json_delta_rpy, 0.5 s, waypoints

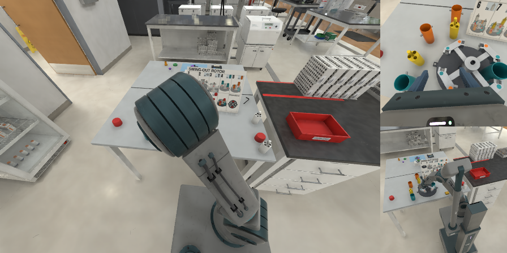R 501 343 144, 61 19 -77, 30 -95 0, 78. Base. Head 6 50. Camera 0 158 689, 64 7 -76, 11 -99 0

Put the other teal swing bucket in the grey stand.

{"arm": {"position": {"x": -65.3, "y": 129.0, "z": -17.6}, "rotation": {"roll": 0.4, "pitch": -0.1, "yaw": 19.6}}}
